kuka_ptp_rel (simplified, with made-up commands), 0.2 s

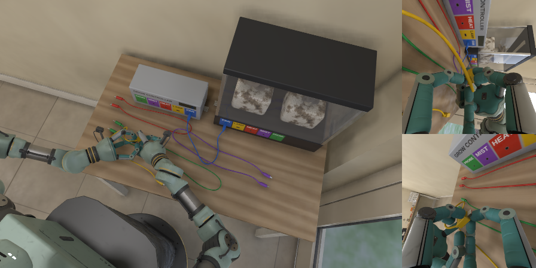R joints 41 13 -74 96 43 -39 -164, 467 185 86, 34 82 -46, -9 -45 -89, 8, tips 0 -16 133, 8 6 131, -7 8 130. L joints 24 61 -79 117 -61 -41 -21, 444 190 92, 83 -52 -19, 40 33 85, 20, tips 0 18 133, 16 -9 133, -16 -9 132. Torso joints 434. Base. Camera 245 -186 1101, 33 17 -93, 54 -84 4

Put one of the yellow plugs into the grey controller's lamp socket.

R: GRIP(0.0)
L: PTP_REL {A1 -0.34, A2 0.00, A3 0.01, A4 -0.15, A5 -0.54, A6 -0.13, A7 0.42}
L: GRIP(13.5)
L: SET_thumb({thumb_x 0.0, thumb_y -6.1, thumb_z -1.0})
L: SET_index({index_x -4.2, index_y 3.2, index_z -0.1})
L: SET_middle({middle_x 4.0, middle_y 2.4, middle_z -0.6})
